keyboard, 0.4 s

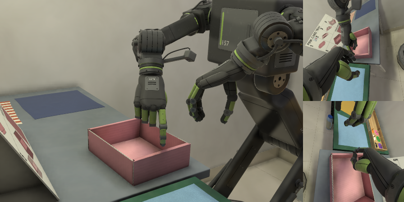R 22 338 819, 1 99 14, 3 14 -99, 0, tips 33 78 95, 29 109 121, 5 41 64, -10 37 58, -22 37 55. L 146 265 732, 0 100 1, 92 0 -40, 37, tips 15 -21 125, 21 -73 125, 4 -72 125, -13 -73 121, -28 -75 109. Base. Camera 438, 1 31 95, 100 -3 0

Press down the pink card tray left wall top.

R> a1 f9 w2
